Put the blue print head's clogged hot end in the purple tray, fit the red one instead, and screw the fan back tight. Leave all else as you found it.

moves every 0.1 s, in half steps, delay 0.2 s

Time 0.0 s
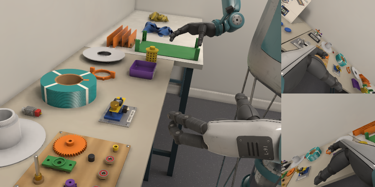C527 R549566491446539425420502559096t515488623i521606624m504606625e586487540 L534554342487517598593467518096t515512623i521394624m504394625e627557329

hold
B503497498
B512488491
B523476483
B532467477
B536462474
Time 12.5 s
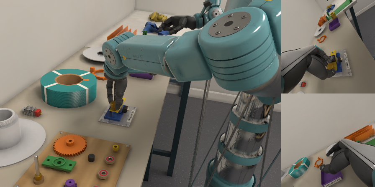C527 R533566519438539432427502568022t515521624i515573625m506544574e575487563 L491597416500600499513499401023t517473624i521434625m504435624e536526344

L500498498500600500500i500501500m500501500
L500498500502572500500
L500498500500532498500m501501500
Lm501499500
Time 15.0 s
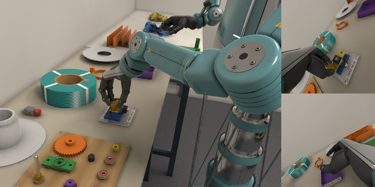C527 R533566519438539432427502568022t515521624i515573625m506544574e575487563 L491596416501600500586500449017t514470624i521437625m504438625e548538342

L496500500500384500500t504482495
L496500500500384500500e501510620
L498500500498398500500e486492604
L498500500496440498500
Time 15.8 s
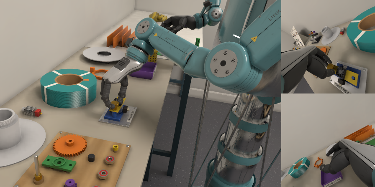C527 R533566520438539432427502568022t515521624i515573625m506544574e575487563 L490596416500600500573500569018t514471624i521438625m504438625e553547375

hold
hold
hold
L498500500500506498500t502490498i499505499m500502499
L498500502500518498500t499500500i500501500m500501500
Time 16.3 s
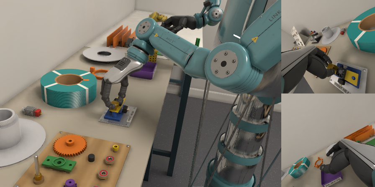C527 R533566519438539432427502568022t515521624i515573625m506544574e575487563 L490596416499600500573500569017t515471624i522438625m504438625e554548375

L498500502500554498500t500501500i500499500m500499500
L500500502498592498500t500501500i500498500m500498500
L504500502498612500500t500501500i500497500m500498500e495486386
L506502499500614500500t500501500i500498500m500498500
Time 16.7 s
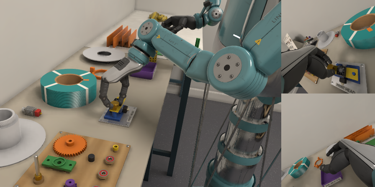C527 R533566520438539432427502568022t515521624i515573625m506544574e575487563 L490596417500600500588500547021t515473625i521437625m504437625e554548370

L504502498500614498500
L502502498500614498500m500498500e464442413
L502500500500610498500i500499500m500498500
L502500498500604498500
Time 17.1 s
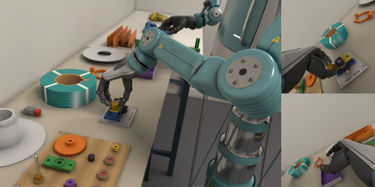C527 R533566519438539432427502568022t515521624i515573625m506544574e575487563 L491596417499600499595501468024t515474625i521435625m504435625e552543348

L500500496502594498500i500498500
L497500494502584498500
L496500496500580498500
L496498498500580498500
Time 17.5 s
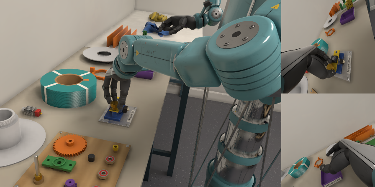C527 R533566519438539432427502568022t515521624i515573625m506544574e575487563 L491597416500600500550500413026t515474625i521434625m504433625e542529338

L498498500500582498500
L500500500500586500500
L500500500500596500500t500499500
L500498500502598500500
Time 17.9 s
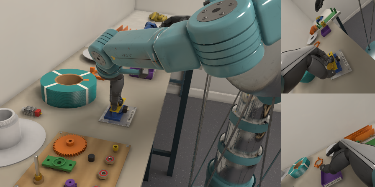C527 R533566519438539432427502568022t515521624i515573625m506544574e575487563 L491596416500600499494499400026t515474625i521433625m504433625e535524344

L500496502502566500500
hold
hold
hold
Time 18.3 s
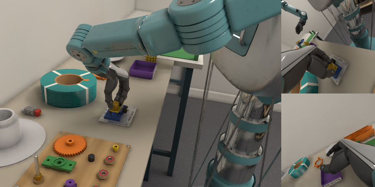C527 R532566520438539432427502568022t515521624i515573625m506544574e575487563 L491596416500600501443501418025t515474625i521433625m504433625e529522363

hold
Lt500494500i500503501m500505500
L500502500500496500500
L500502500500492500500t500499500i500505500m500505500
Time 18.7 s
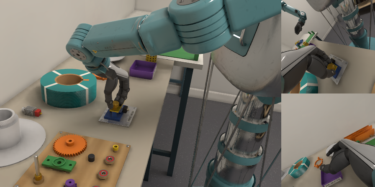C527 R533566520438539432427502568022t515521624i515573625m506544574e575487563 L491596416500600500443500418024t515472625i521433625m504434625e529522364

L500502500500482500500i500507500m501500500
L500504500498448500500t500494498i500503499m501502499
L500504498498412500500t501485496i499506498m500503498e529512399
L500502498500404500500t502479494i499509496m500506498
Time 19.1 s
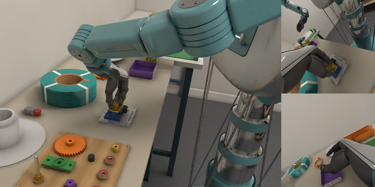C527 R533566520438539432427502568022t515521624i515573625m506544574e575487563 L491596416500600500452500412020t515472625i522437626m504437626e530523361

L500500500502410502500t503478494i499512496m500507498
L500500502502418502500t503480494i499513496m501508497
L500500502502422500500e525510462
L500500502502426498500
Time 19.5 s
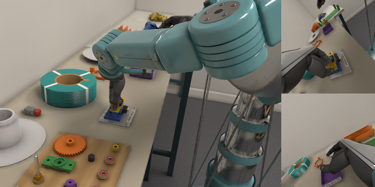C527 R533566519438539432427502568022t515521624i515573625m506544574e575487563 L491597416499600499523499403017t514469625i522437626m504437626e536524340

L500500504502424500500
L500502504500414500500
L498500502500402500500
L496500502500392502500
